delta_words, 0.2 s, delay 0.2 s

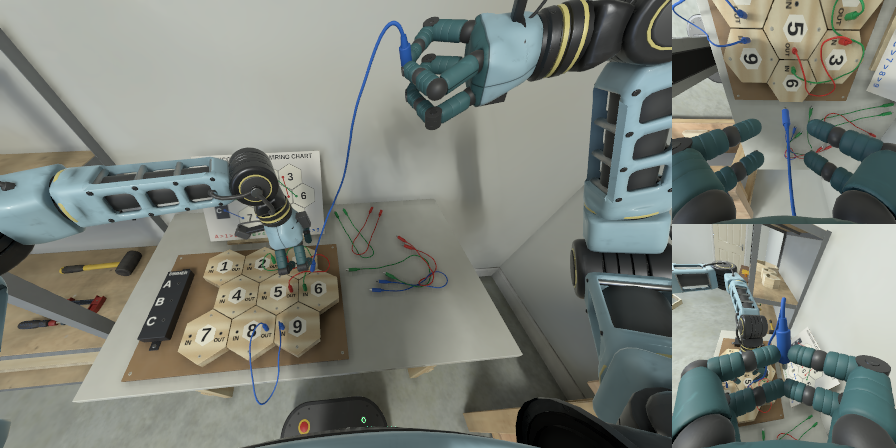R 73 90 311, -93 29 21, 12 -30 95, 5, tips 19 -10 107, 19 11 108, -19 5 106, -19 -5 106. L -75 417 281, 22 97 2, -9 0 100, 39, tips 19 28 112, 19 -28 112, -19 -28 112, -19 28 112. Base. Head -5 48. Camera 671, 0 74 67, 100 0 0

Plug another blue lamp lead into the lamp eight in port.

R left 22 away 2 close 5t500506496i500489492m500491493r500509493 L right 0 open 1t500500500i500500500m500500501r500500500 B500500500
